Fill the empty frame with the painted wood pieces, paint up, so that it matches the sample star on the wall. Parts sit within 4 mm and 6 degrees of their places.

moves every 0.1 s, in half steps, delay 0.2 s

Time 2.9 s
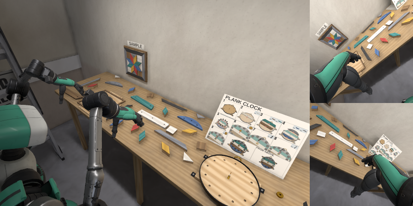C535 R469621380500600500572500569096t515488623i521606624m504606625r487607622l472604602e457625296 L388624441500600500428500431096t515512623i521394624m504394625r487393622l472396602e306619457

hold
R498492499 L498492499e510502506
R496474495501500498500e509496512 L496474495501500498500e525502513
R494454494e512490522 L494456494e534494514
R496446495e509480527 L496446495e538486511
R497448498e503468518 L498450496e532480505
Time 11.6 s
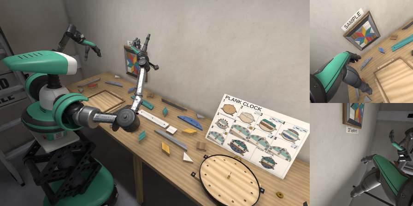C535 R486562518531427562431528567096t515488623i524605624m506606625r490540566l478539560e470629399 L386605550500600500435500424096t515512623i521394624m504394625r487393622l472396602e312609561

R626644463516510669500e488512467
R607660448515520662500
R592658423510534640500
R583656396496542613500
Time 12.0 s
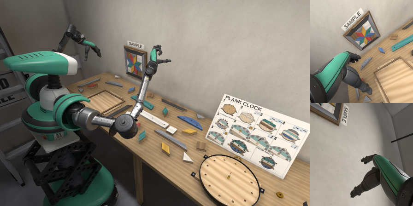C535 R518588513581502559453442566096t515488623i524605624m506606625r490540566l478539560e468632393 L387605550500600500436500424096t515512623i521394624m504394625r487393622l472396602e312609561

R569642376487542590500
R547630367481538577500
R524618365477532568500
R508602361474524557500
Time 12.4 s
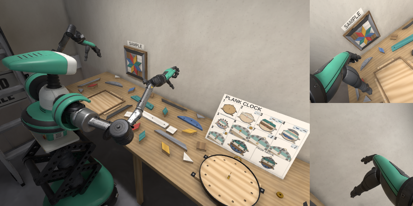C535 R535623492563567539530433567096t515488623i524605624m506606625r490540566l478539560e463633384 L386605550500600500436500424096t515512623i521394624m504394625r487393622l472396602e312609561

R499588361472514546500e467498454
R489574364473506540500e468502457
R481560378475500536500e469508462
R476546394481494531500
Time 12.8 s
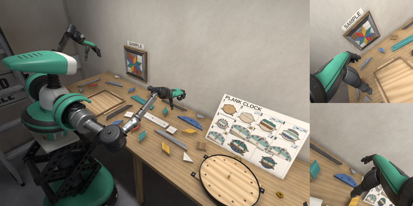C535 R537646463534593516565465568096t515488623i524605624m506606625r490540566l478539560e456632373 L386605549500600500436500424096t515512623i521394624m504394625r487393622l472396602e312609561

R471538409486492527500
R471530426491492523500
R473520444495492520500
R481514458496494514500
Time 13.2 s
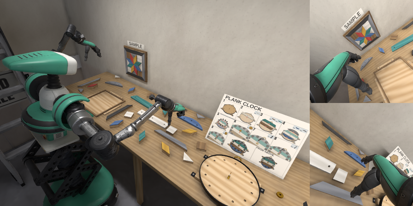C535 R532658439512599503568490573096t515488623i524605624m506606625r490540566l478539560e449632366 L386605549500600500436500424096t515512623i521394624m504394625r487393622l472396602e312609561

R486510473498496511500
R492506483
R495500492
hold
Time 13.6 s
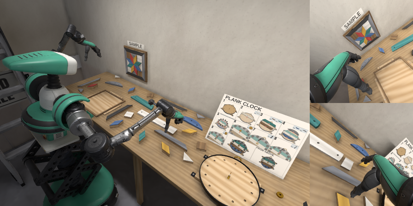C535 R527661430501600500565499576096t515488623i524605624m506606625r490540566l478539560e446632363 L386605550500600500436500424096t515512623i521394624m504394625r487393622l472396602e312609561

hold
hold
hold
R500510500500498500500t500502501i500494501m500497500
R500522500t500508501i500489501m500492500
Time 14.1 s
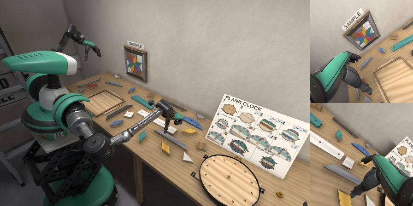C535 R526661429500600500565500576096t515488623i524605624m506606625r490540566l478539560e445632362 L386605550500600500436500424096t515512623i521394624m504394625r487393622l472396602e312609561

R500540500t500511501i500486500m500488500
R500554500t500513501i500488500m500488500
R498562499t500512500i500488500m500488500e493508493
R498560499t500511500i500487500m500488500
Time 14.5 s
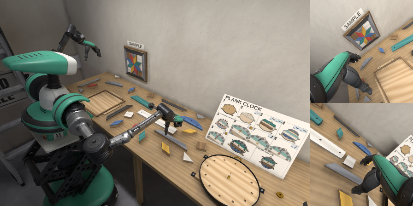C535 R526667429500600500564500577081t515498624i524591625m506596625r490540566l478539560e445632362 L386605550500600500436500424096t515512623i521394624m504394625r487393622l472396602e312609561

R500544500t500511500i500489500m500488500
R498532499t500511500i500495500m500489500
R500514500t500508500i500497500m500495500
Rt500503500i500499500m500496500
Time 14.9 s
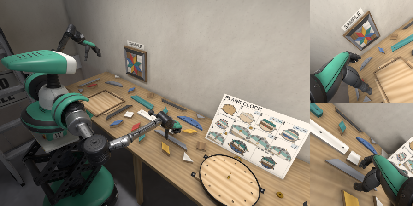C535 R526678429500600500564500577051t515512625i524576625m506580625r490540566l478539560e444633361 L386605549500600500436500424096t515512623i521394624m504394625r487393622l472396602e311609560

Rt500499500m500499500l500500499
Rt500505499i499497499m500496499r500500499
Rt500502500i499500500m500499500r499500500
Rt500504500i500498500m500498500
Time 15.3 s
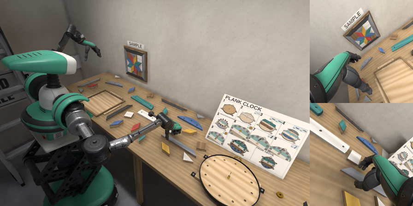C535 R526680429500600500564500577043t515517625i524575625m506575625r490540566l478539560e443633361 L386605550500600500436500424096t515512623i521394624m504394625r487393622l472396602e311609560

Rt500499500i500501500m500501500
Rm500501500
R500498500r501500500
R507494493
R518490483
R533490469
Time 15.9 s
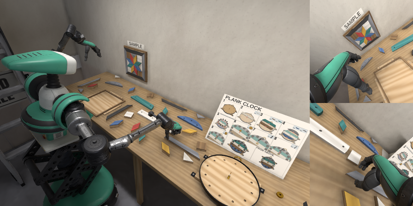C535 R526680429500600500564500577041t515519624i523574625m506575625r490540566l478539559e443633361 L386605549500600500436500424096t515512623i521394624m504394625r487393622l472396602e311609560

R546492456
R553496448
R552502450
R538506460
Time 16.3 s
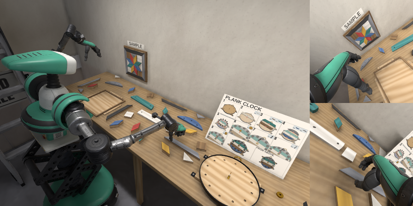C535 R533678423500600500564500577041t515519624i523574625m506575625r490540566l478539559e445633362 L386605550500600500436500424096t515512623i521394624m504394625r487393622l472396602e311609560

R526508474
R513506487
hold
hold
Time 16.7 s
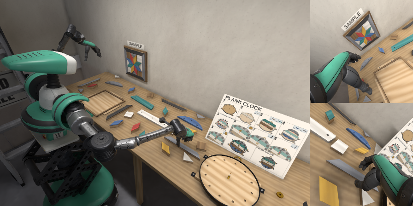C535 R541679415500600501564500577041t515519624i523574625m506575625r490540566l478539559e449633366 L387605549500600500436500424096t515512623i521394624m504394625r487393622l472396602e311609560

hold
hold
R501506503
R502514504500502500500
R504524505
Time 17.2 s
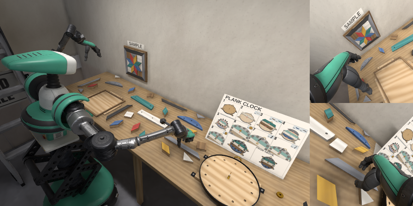C535 R542679414500600500564500577041t515519624i523574625m506575625r490540566l478539559e449633366 L386605550500600500436500424096t515512623i521394624m504394625r487393622l472396602e311609560

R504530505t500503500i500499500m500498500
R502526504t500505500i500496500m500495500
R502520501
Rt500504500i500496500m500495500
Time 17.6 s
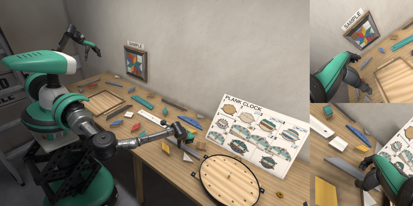C535 R543684415500600500565500576040t515519624i523574625m506574625r490540566l478539559e450633366 L386605550500600500436500424096t515512623i521394624m504394625r487393622l472396602e311609560

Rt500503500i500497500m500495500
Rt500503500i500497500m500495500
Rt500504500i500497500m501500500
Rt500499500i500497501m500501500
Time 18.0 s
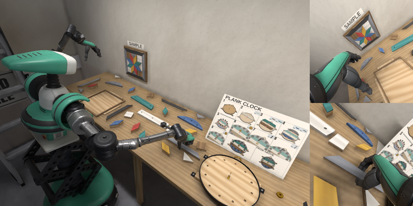C535 R543687415500600500565500576029t515525624i523569625m506568625r490540566l478539559e450633367 L386605549500600500436500424096t515512623i521394624m504394625r487393622l472396602e311609560

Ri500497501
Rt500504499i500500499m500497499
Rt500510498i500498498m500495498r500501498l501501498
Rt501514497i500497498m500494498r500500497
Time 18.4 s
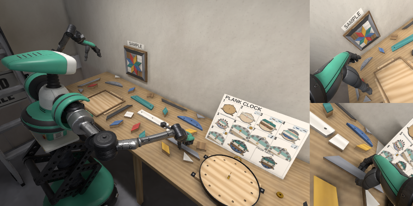C535 R543686415500600500565500576029t515524624i523567626m506568626r490540566l478539559e450633367 L386605549500600500436500424096t515512623i521394624m504394625r487393622l472396602e311609560

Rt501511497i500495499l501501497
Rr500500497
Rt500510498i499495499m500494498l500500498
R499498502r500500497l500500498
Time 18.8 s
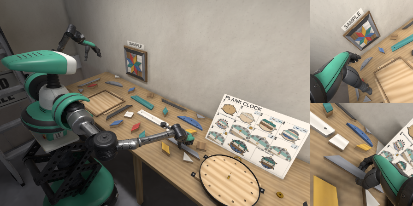C535 R543687415500600500565500576025t516527624i524567625m506567625r491540563l479540557e450633367 L386605549500600500436500424096t515512623i521394624m504394625r487393622l472396602e311609560

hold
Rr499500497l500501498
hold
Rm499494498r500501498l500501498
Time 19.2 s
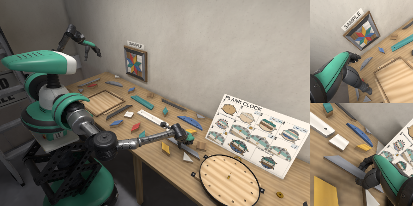C535 R543686416500600500565500576025t515527624i523567625m507567625r491540560l479540554e450633367 L386605549500600500436500424096t515512623i521394624m504394625r487393622l472396602e311609560

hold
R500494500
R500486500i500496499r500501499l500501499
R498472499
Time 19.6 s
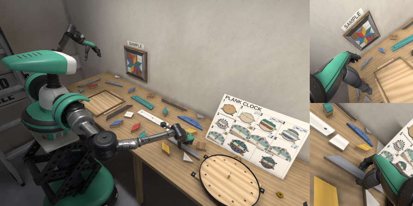C535 R543686416500600500565500576025t515527624i523567625m506567625r490541558l478541552e450633367 L386605549500600500436500424096t515512623i521394624m504394625r487393622l472396602e311609560

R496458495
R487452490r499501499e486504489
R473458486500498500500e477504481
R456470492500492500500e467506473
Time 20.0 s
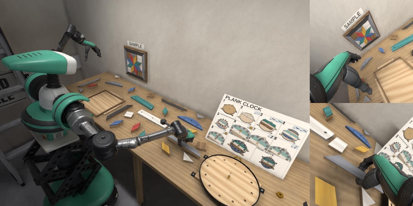C535 R542680415500600500565500576025t515527624i524567625m506567625r490542557l478542551e450633366 L386605550500600500436500424096t515512623i521394624m504394625r487393622l472396602e311609560

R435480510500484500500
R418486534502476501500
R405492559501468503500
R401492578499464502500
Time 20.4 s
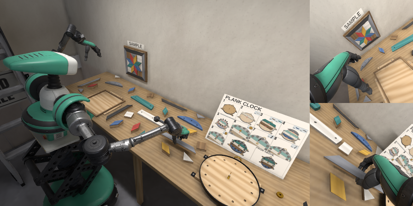C535 R532674415501600500559499581025t515527624i524567625m506567625r490542556l478542551e444634361 L387605549500600500436500424096t515512623i521394624m504394625r487393622l472396602e312609561

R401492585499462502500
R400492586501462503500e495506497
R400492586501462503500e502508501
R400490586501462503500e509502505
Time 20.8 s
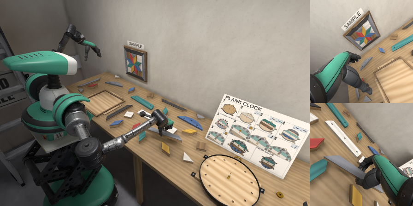C535 R511673430501600500537500593025t515527624i524567625m506567625r490542556l478542551e438633357 L386605550500600500436500424096t515512623i521394624m504394625r487393622l472396602e312609561

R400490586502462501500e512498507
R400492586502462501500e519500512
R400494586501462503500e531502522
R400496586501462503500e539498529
